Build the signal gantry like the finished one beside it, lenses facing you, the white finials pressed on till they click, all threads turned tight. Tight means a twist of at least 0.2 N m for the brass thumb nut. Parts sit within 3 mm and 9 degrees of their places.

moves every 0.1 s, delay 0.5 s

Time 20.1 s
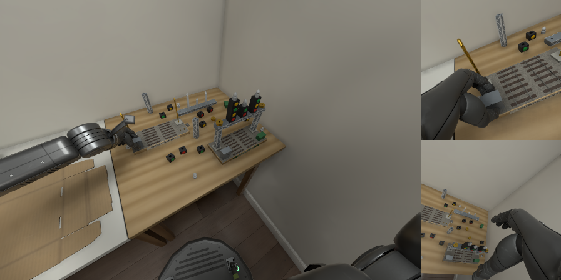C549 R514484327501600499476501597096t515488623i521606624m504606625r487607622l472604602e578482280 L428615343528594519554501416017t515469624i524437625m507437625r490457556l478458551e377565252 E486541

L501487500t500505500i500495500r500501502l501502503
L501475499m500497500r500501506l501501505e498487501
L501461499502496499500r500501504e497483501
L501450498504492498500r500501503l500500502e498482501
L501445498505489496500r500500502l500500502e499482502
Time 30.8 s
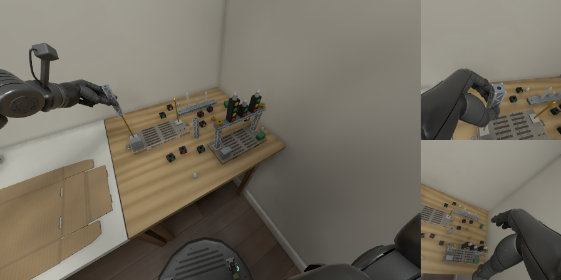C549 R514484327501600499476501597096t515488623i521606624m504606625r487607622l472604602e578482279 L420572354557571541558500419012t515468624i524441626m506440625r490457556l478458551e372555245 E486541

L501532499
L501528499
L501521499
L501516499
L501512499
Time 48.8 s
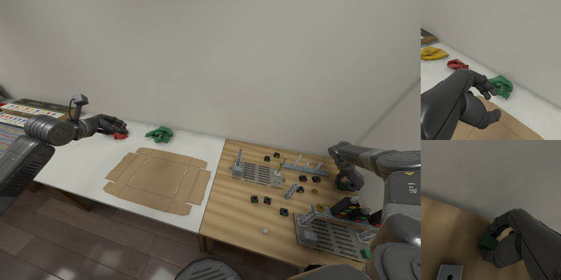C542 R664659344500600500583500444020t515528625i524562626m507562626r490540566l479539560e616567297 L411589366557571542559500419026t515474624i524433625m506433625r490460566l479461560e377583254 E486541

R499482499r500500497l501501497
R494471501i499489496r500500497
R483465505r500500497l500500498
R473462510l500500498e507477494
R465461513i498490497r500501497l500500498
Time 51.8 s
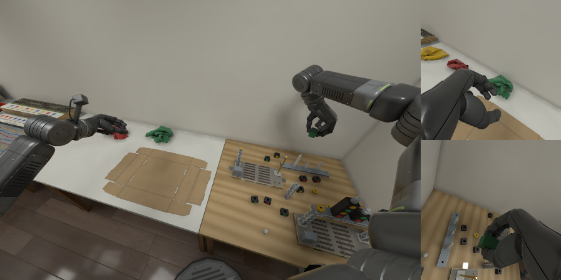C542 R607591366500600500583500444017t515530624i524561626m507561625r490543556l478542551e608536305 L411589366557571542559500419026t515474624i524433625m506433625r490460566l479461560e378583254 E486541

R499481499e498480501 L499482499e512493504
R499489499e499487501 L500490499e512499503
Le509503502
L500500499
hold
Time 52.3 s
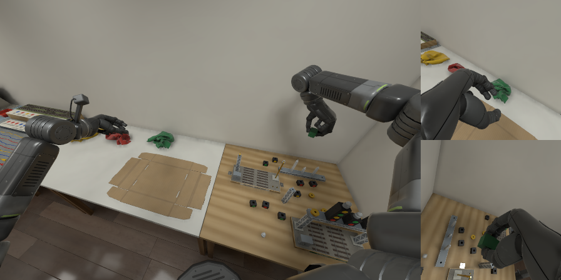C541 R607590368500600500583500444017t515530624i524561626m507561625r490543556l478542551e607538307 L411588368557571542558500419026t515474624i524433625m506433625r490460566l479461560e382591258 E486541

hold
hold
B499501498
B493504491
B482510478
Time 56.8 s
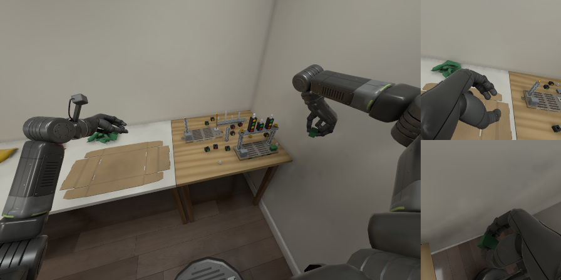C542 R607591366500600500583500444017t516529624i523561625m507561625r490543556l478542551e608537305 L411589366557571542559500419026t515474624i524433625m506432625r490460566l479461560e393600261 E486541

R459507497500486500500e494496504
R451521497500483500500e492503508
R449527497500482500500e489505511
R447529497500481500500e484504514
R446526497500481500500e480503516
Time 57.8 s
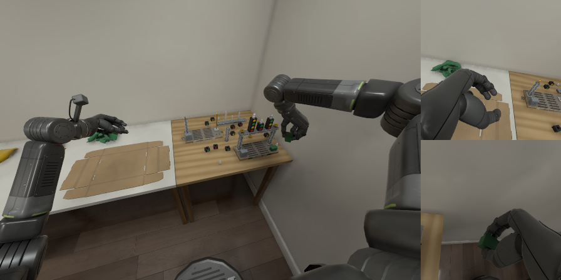C542 R580598365501600500597499474017t515529624i523561625m506561625r490543556l478542551e601532309 L411589366557571542559500419026t515474624i524433625m506432625r490460566l479461560e393600261 E486541

Re496499502
hold
R501499499500500500500
hold
R500499500 B504501495
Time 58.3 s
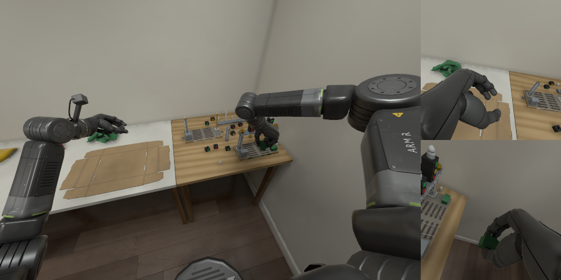C542 R557608364501600500600499501017t515529624i523561625m506561625r490543556l478542551e590534317 L411589366557571542559500419026t515474624i524433625m506432625r490460566l479461560e394600261 E486541

B513504486
B524507473
B535510461
B544512450
B552514442
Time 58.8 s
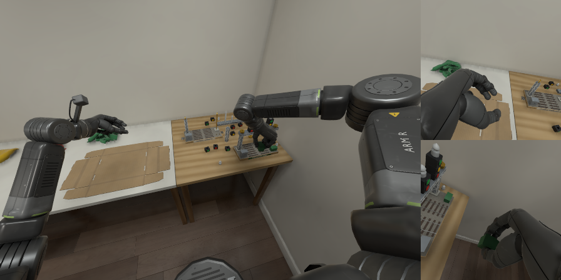C542 R556609364500600500600500502017t515529624i523561625m506561625r490543556l478542551e588535318 L411589366557571542559500419026t515474624i524433625m506433625r490460566l479461560e394601261 E486541

B556515437
B560516433
B560515432
B560515433
B556514436
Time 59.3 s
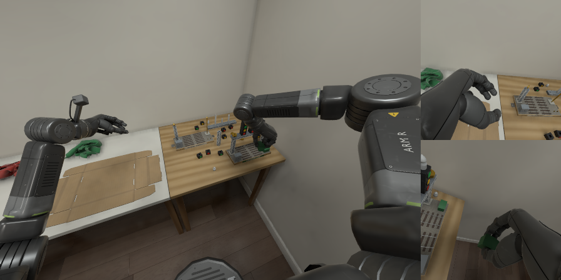C542 R556609364500600500600500502017t515529624i523561625m506561625r490543556l478542551e588535318 L411589367557571542559501419026t515474624i524433625m506433625r490460566l479461560e394601257 E486541

B549513444
B542511452
B534509462
B522506475
B511504487
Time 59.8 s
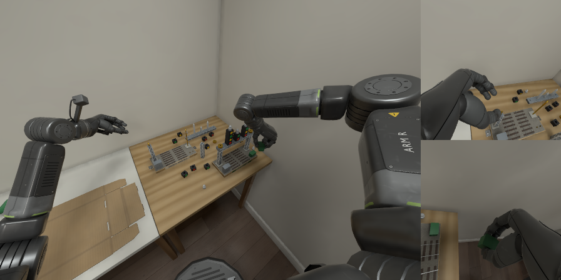C542 R557609364500600500600500502017t515529624i523561625m506561625r490543556l478542551e589535317 L411590366557571541558500419026t515474624i524433625m506432625r490460566l479461560e395601256 E486541

hold
hold
Rt500519494i499489496m499491496
hold
hold
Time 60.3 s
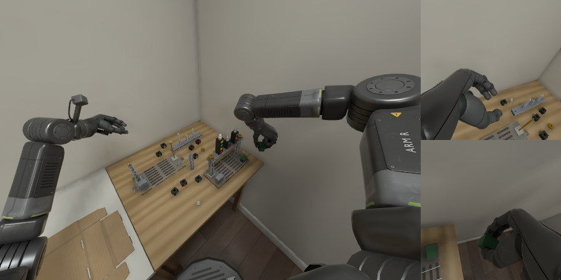C542 R557609363500600500600500502017t515529624i523561625m506561625r490543556l478542551e590534316 L411590365557571541558500419026t515474624i524433625m506432625r490460566l479461560e394601258 E486541

hold
hold
hold
Rt503519495
hold
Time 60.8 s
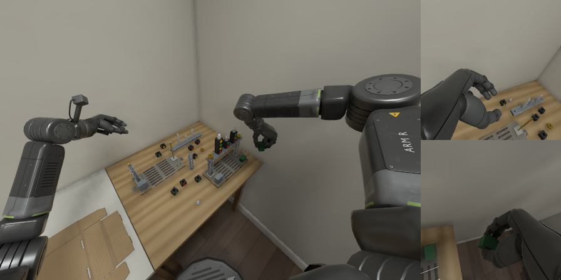C542 R556609364500600500600500502017t514529624i524561625m506561625r490543556l478542551e588535318 L411589366557571542559500419026t515474624i524433625m506433625r490460566l479461560e393601261 E486541

R500496500
R499485499500499500500
R495474499500497500500
R486468500500490500500
R475468501500483500500
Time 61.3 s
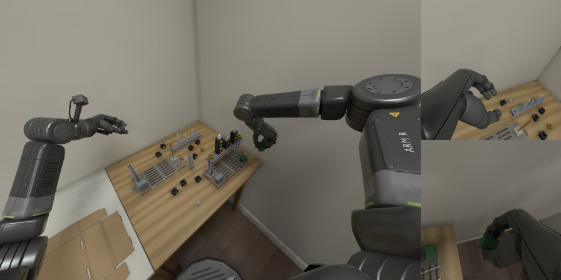C542 R556609364500600500600500502017t514529624i524560625m506561625r490543556l478542551e589535318 L411589366557571542559500419026t515474624i524433625m506433625r490460566l479461560e394601261 E486541

R467471502500480500500
R463475503500480500500e481484503
R461479504500479500500e479484503
R460481504500479500500
R460485503500480500500
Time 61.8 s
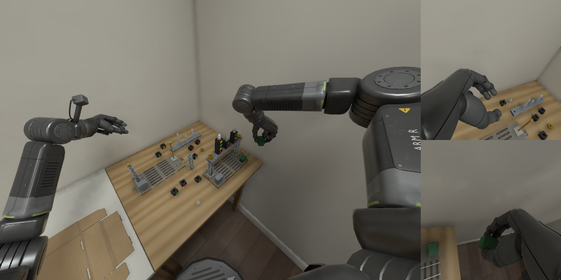C542 R553599364500600500599500511017t515529625i524560625m506561625r490543556l478542551e588531317 L411589366557571542559500419026t515474624i524433625m506433625r490460566l479461560e394601261 E486541

R459488503501480500500
R458491504500479500500t503520493m500491496
R457494504500479501500
R457496504500480501500e476497504
R458498503500480500500e476497503
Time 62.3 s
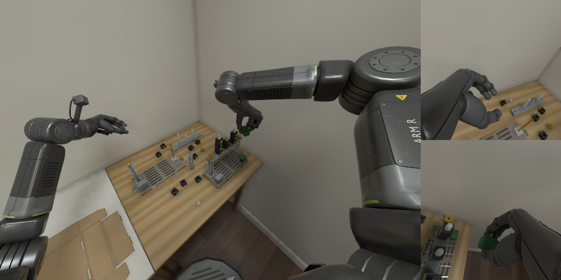C542 R533588366501600499589500546017t515529625i524560625m506561625r490543556l478542551e580524318 L411590366557571542559500419026t515474624i524433625m506433625r490460566l479461560e394601261 E486541

R458499504501480500500
R457502504501480501500
R459506504500480501500
R460511503500479500500
R464519503500479500500e480512505
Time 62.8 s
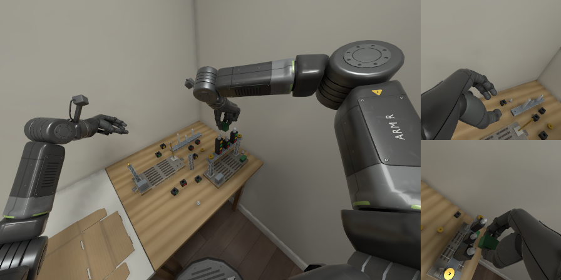C542 R511585368501600499567500574017t515529624i524560625m506561625r490543556l478542551e568522321 L411590366557571542559500419026t515474624i524433625m506433625r490460566l479461560e394601261 E486541

R467525503500480501500e483514505
R471529503500480501500e488517505
R474532502500480501500e488521506
R477535502501480501500e492521505
R479536502501480501500
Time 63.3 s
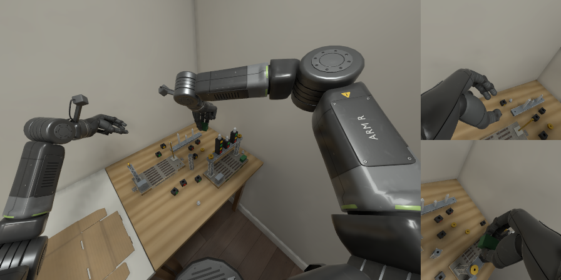C542 R490589371501600500536500593017t515529624i524560625m506561625r490543556l478542551e556524323 L411589366557571542559500419026t515474624i524433625m506433625r490460566l479461560e394601261 E486541

R480537502500479500500
R481538502500479500500
R482538501500480501500
R484539501500480501500e492526502
R484540501500480501500e489527501
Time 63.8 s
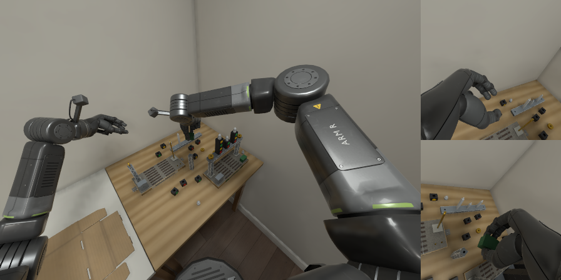C542 R475605372501600500501500600017t515529624i524560625m506561625r490543556l478542551e549533325 L411589366557571542559500419026t515474624i524433625m506433625r490460566l479461560e394601261 E486541

R485539501501480501500e489528500
R486539501501480501500t504520494e488530499
R487539501500480501500
R489537501500481500500
R492532501500485500500
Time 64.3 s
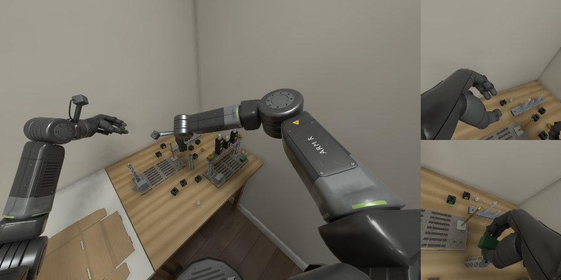C542 R465625373501600500465501593017t515529624i524560625m506561625r490543556l478542551e545546327 L411589366557571542559500419026t515474624i524433625m506433625r490460566l479461560e394600260 E486541

R496525500500492501500
R499517500500497501500
R501508499
hold
R501499499501500500500
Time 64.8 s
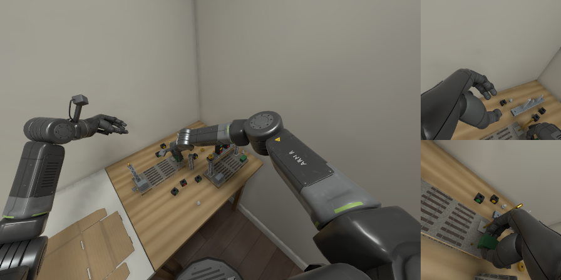C542 R457645374501600500435501576017t516529624i524561625m506561625r490543556l478542551e539561326 L411589366557571542559500419026t515474624i524433625m506433625r490460566l479461560e394601260 E486541

hold
hold
hold
hold
R502498500
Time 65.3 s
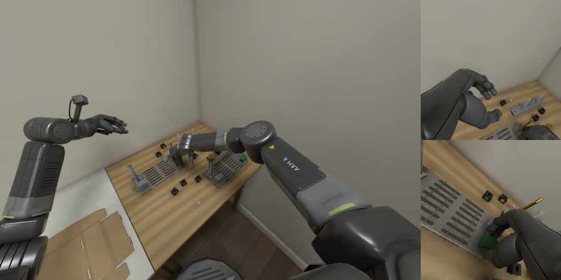C542 R456652374500600500431500573017t516529624i524561625m506560625r490543556l478542551e536568324 L411589366557571542559500419026t515474624i524433625m506433625r490460566l479461560e394601261 E486541

R503498500
hold
Rt501520494m500492497
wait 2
R501499498
hold
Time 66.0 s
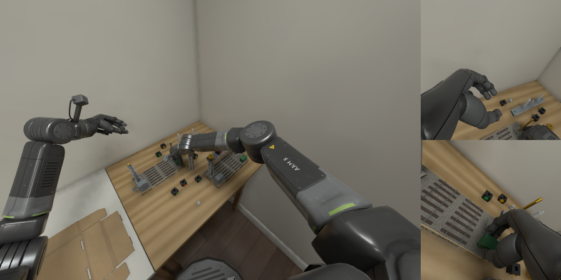C542 R457652374501600501431500573017t516529624i524561625m506560625r490543556l478542551e537568324 L411589366557571542559500419026t515474624i524433625m506433625r490460566l479461560e394601260 E486541

R502500497
R502500496500499501500
R501499496
R501499497
R501500497
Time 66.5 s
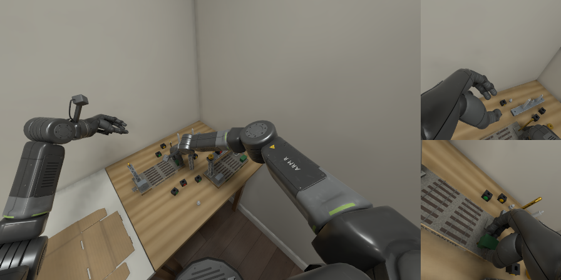C542 R457652374501600501431500573017t515529624i524560625m507561625r490543556l478542551e537568324 L411589366557571542559500419026t515474624i524433625m506433625r490460566l479461560e394601260 E486541

R501502497500499500500
R501504498
R501505499
R501506499
R501508499
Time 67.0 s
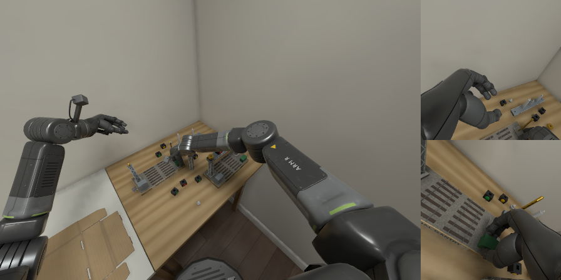C542 R457652373500600501431499572017t515529624i524560625m507561625r490543556l478542551e538568325 L411589366557571542559500419026t515474624i524433625m506433625r490460566l479461560e394601260 E486541

R501499499
hold
Rt503521493m499493497
hold
hold
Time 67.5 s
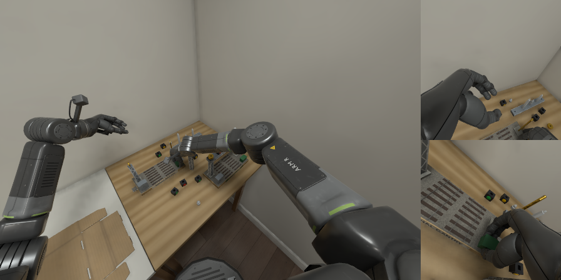C542 R457653373500600501430499572017t515529624i524560625m507560625r490543556l478542551e537569325 L411589366557571542559500419026t515474624i524433625m506433625r490460566l479461560e394601261 E486541

hold
hold
R502500499
R502501499
R502503499
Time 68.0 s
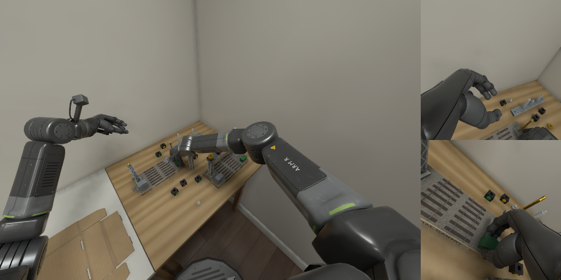C542 R457653373500600501430499572017t515529624i524560625m506560625r490543556l478542551e538569324 L411589366557571542559500419026t515474624i524433625m506433625r490460566l479461560e394601261 E486541

R501506499
R502508499
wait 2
R501500500
R501499499
hold
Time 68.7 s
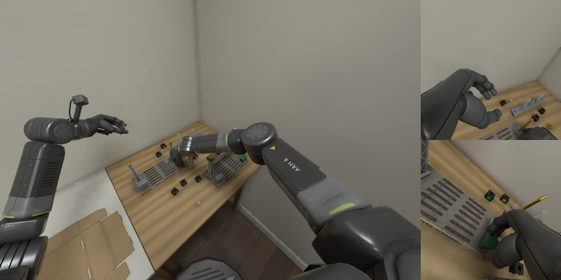C542 R457653373499600501430499572017t515528624i524560625m506560624r490543556l478542551e537569325 L411589366557571542559500419026t515474624i524433625m506433625r490460566l479461560e394601261 E486541

hold
hold
hold
R502501499
R503501499
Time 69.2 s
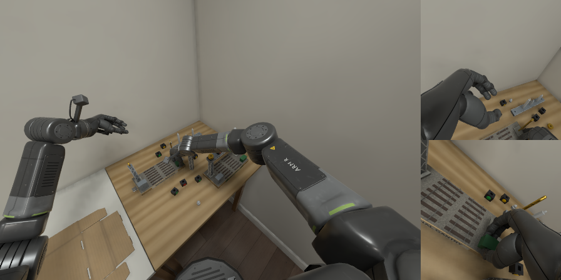C542 R457653373500600501430499571017t515528624i524560625m506560625r490543556l478542551e538569324 L411590366557571542559500419026t515474624i524433625m506433625r490460566l479461560e394601261 E486541

hold
R502501500
R500501500
R500501499
R500501497
R501501496
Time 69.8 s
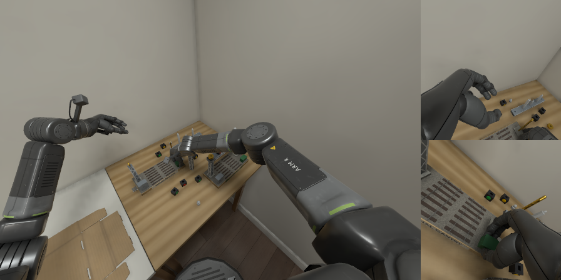C542 R457653373500600501430499571017t516529624i524560625m506560625r490543556l478542551e538569325 L411589366557571542559500419026t515474624i524433625m506433625r490460566l479461560e394601261 E486541

R502501496
R503502497
R504502498
R504502500
R504501501
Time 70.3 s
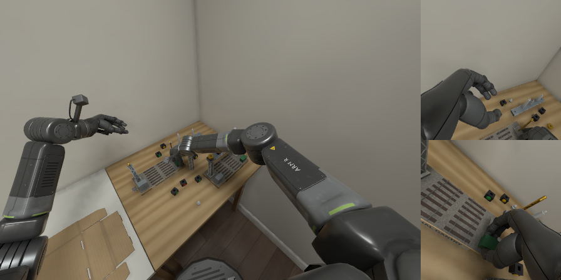C542 R457653373500600501430499572017t515529624i524560625m506560625r490543556l478542551e537569325 L411589366557571542559500419026t515474624i524433625m506433625r490460566l479461560e394601261 E486541

R502501502
R501502502
R499502500
hold
R501502497
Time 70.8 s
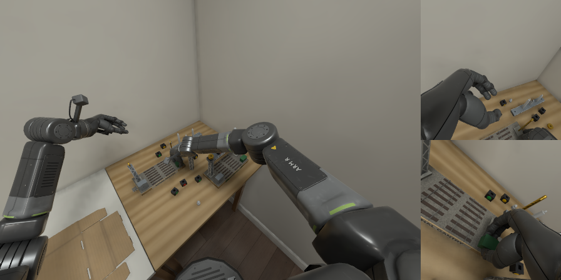C542 R457653373499600501430499571017t516529624i524560625m506560625r490543556l478542551e538569325 L411589366557571542559500419026t515474624i524433625m506433625r490460566l479461560e394601261 E486541

R502504497
R502506497
R502508497
R502508498499500500500
R501499499500500500500
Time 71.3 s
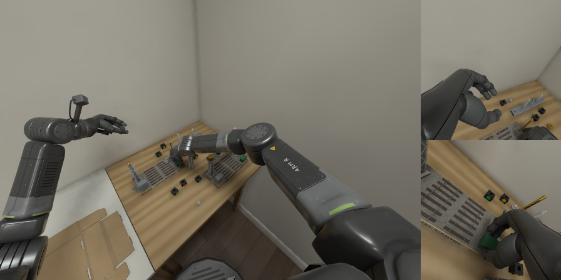C542 R457653374500600501430499572017t516528624i524560625m506560625r490543556l478542551e537570325 L411589366557571542559500419026t515474624i524433625m506433625r490460566l479461560e394601261 E486541

hold
hold
hold
R502500498
hold
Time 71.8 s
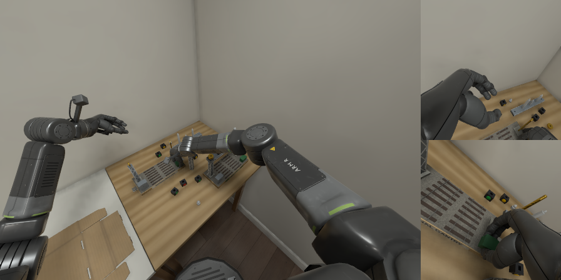C542 R457653374499600501430499572016t515528624i524560625m506560624r490543556l478542551e537570325 L411589366557571542559500419026t515474624i524433625m506433625r490460566l479461560e394601261 E486541

R502499498499500500500
R502496498
R502494499
R501494500
R501496499
